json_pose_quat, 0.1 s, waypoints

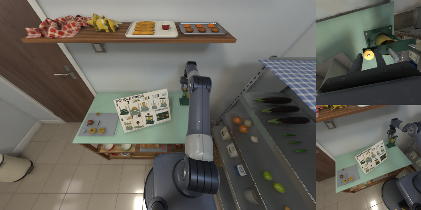R 727 -91 190, 0 0 -100, 8 -100 0, 37. Base. Head 0 52. Camera 18 153 849, 62 0 -79, 0 -100 0
{"arm": {"position": [0.727, -0.091, 0.190], "rotation": [0.001, 0.999, 0.039, 0.002], "gripper": 0.037}, "base": [0.000, 0.000, 0.000], "head": [0.001, 0.902]}

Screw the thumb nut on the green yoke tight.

{"arm": {"position": [0.727, -0.091, 0.191], "rotation": [0.001, 0.993, 0.122, 0.001]}, "head": [0.007, 0.891]}
